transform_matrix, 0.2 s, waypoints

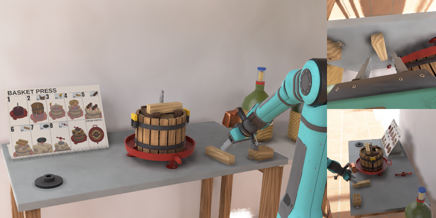R 547 -190 75, 66 2 -75, -4 100 0, 56. Base. Camera -639 972 660, 80 -55 -26, -56 -83 4
matrix: -0.754 -0.035 0.656 0.547 -0.027 0.999 0.022 -0.190 -0.656 -0.001 -0.755 0.075; gripper: 0.056
base: 0.000 0.000 0.000

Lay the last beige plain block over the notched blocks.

matrix: -0.754 -0.036 0.656 0.555 -0.028 0.999 0.022 -0.190 -0.656 -0.002 -0.755 0.064
